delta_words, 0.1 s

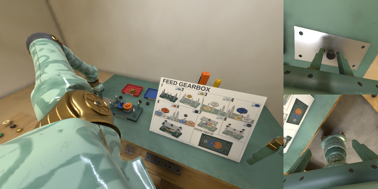R 295 275 41, 0 100 0, 47 0 -88, 110. L -317 497 575, -1 100 0, -93 -1 38, 37. Base. Head 62 39. Camera 524, 0 63 78, 100 0 0

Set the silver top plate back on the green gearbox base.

L left 1 close 37 B500500500
